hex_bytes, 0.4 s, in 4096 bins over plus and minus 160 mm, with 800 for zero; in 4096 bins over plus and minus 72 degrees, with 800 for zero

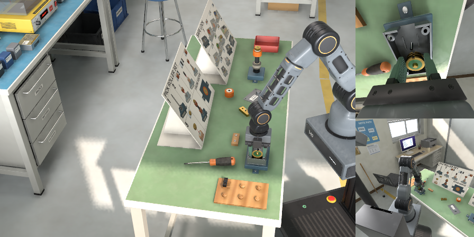R 244 1266 1392, 1 100 0, 98 -1 -22, 41. Base. Camera 2142, -3 61 79, 100 5 0

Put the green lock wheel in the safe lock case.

800800808800800800675800800800
